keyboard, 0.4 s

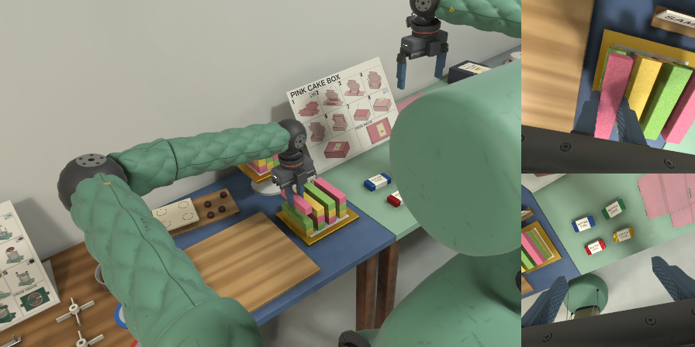R 374 499 1074, -1 100 0, 93 0 36, 110. L 5 750 921, 0 100 0, 85 0 53, 23. Camera 1642, -7 58 81, 99 12 0

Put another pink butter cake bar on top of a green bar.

R> a1 L> f28 x1
